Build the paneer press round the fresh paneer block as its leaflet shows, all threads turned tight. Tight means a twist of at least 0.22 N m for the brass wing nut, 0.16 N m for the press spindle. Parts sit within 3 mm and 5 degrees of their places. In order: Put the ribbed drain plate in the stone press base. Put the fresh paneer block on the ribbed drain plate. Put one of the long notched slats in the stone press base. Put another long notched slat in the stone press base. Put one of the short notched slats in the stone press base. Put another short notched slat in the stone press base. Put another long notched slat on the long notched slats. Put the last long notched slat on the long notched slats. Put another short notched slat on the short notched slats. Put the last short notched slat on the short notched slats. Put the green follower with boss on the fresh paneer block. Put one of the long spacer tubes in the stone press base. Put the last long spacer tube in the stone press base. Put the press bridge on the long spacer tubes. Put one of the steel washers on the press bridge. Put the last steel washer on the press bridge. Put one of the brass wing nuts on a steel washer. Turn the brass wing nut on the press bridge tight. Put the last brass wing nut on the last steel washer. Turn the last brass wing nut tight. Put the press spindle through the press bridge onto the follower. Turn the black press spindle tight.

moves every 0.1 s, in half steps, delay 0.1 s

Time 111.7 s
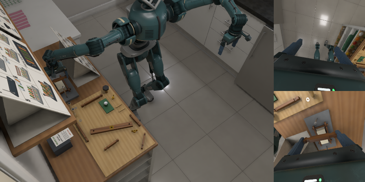C554 R374804496501600501413501450103e444723492 L635754522501600499420500440110e622712599

B460501525
B471500518
B483500511
hold
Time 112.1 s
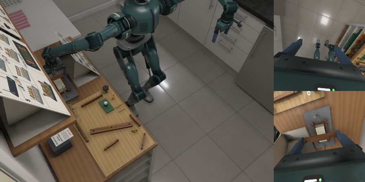C554 R372804500501600500417501445103e442723499 L630754543501600499424500435110e614712617

hold
hold
hold
hold
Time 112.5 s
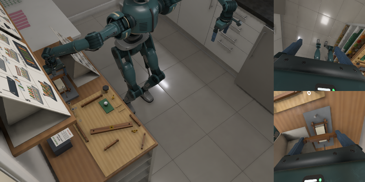C554 R372804499501600501417501444103e442723499 L630754544501600499424500435110e614712616

hold
hold
R500512500
R500530500
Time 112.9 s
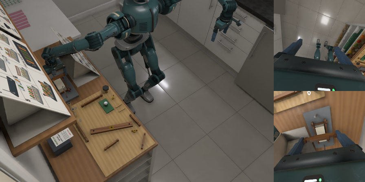C554 R372805500501600501417501444103e442723499 L630754544501600499424500435110e614712617

R502556499
R503576497
R503586497
R502584496
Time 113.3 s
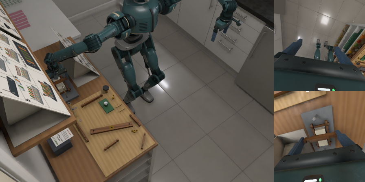C554 R372820499501600501417501444103e438728498 L630754544501600499424500435110e614712617

R502564496
R502542499
R500520500
R500506500
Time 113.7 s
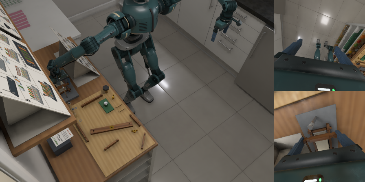C554 R372830499501600501417501444103e434732499 L630754544501600499424500435110e614712617

hold
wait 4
R502500499500498500500
R502502499
R503508497
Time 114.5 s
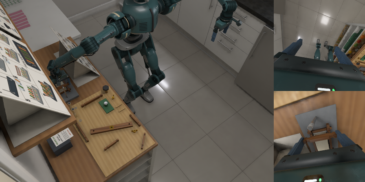C554 R373830499501600501417501444103e434732499 L630754544501600499424500435110e614712617

R502514499
R502524499
R500530500
R500528500
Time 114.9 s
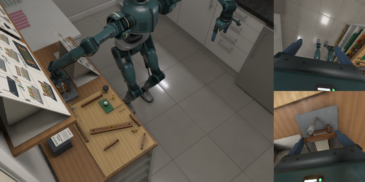C554 R373833498501600501417501444103e433734499 L630754544501600499424500435110e614712617

R499522498
R500518500
R500516500
R500512500
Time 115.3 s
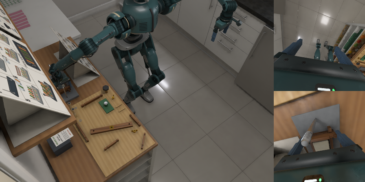C554 R373838498501600501417501444103e431736499 L630754544501600499424500435110e614712617

R500508500
hold
hold
hold
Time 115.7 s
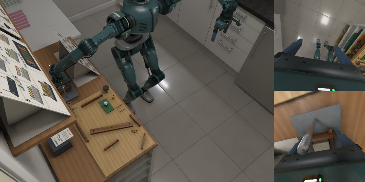C554 R373839498501600501418501443103e430736499 L630754544501600499424500435110e614712617

R500502500500500500510
hold
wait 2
R500498500
hold
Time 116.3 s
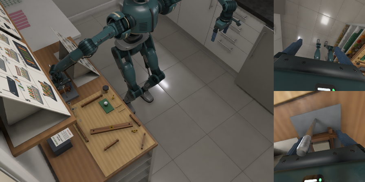C554 R373839498501600501418501443110e430736499 L630754544501600499424500435110e614712617

hold
hold
R500490500
R500478500
R500454500
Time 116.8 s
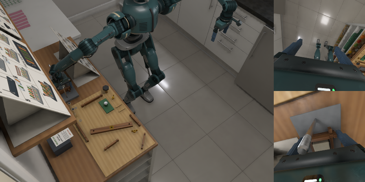C554 R373838498501600501418501443110e431735499 L630754544501600499424500435110e614712617

R500432500
R502408499
R504396499
R519400492500506500500
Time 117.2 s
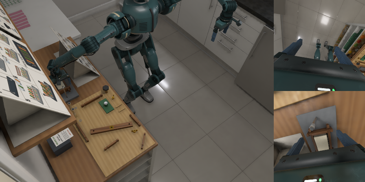C554 R373822498501600500418501443110e438727498 L630754544501600499424500435110e614712617

R538416484502514499500
R564442470503522500500e579478486
R585466461504530502500
R602486454504536502500
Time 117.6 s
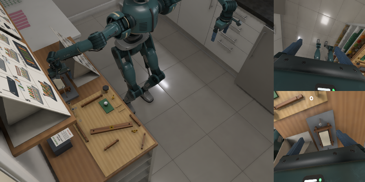C554 R383807494500600501411501453110e455722496 L630754544501600499424500435110e614712617

R612496451506538501500
R617500450506540501500
R618500448506540501500
R618500448504540499500
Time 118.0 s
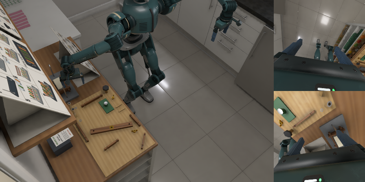C554 R406806484499600505402501480110e478723495 L630754544501600499424500435110e614712617

R618500448504540499500
R617500447504542499500
R617500447504542499500
R617500447504540499500
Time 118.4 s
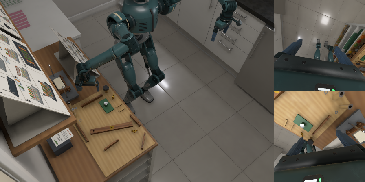C554 R431806473501600509400500509110e497727499 L630754544501600499424500435110e614712617

R618500448504540499500
R618500448504540499500
R615502448503540497500
R613514448503540497500
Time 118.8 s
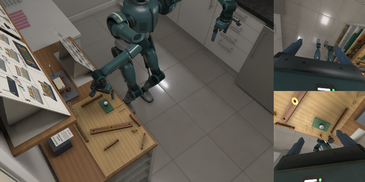C554 R455806462504599512407499537110e509732504 L630754544501600499424500435110e614712617

R607528450503538497500
R598550455503534497500
R589568460502532496500
R581584463502528496500
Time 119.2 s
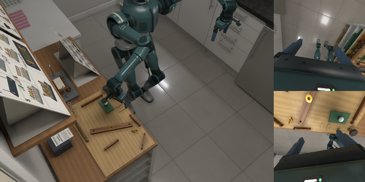C554 R477813453508599513420499560110e514740505 L630754544501600499424500435110e614712617

R577592464500526497500
R567588468500524497500
R557574471500522497500
R540554480500516497500
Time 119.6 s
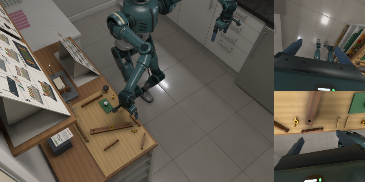C554 R492831446512598513432499573110e514752504 L630754544501600499424500435110e614712617

R525534487499510498500
R512516493
hold
R500500500500500500500
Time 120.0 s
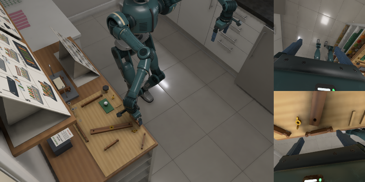C554 R497837443513598512437499577110e513755503 L630754544501600499424500435110e614712617

hold
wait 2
R499510498
R500522500
R498534501
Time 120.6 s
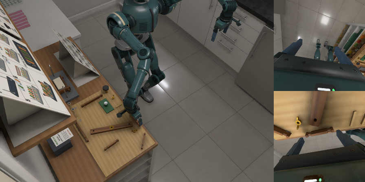C554 R497839443513598512437499577110e513757503 L630754544501600499424500435110e614712617

R498536501
R500528500
R500516500
hold
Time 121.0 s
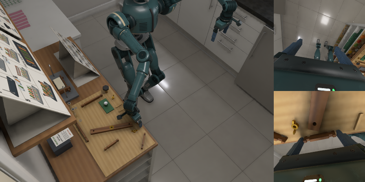C554 R497845444513598512437499577110e512760502 L630754544501600499424500435110e614712617

hold
R500500500500500500460
R500500500500500500460
R500500500500500500460
R500500500500500500490
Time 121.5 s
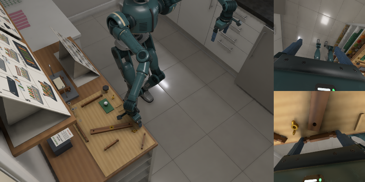C554 R497845444513598512437499577104e512760502 L630754544501600499424500435110e614712617

R500500500500500500490
R500500500500500500490
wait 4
R500496500
R498486501
R493468504500498500500
R484448506500494500500
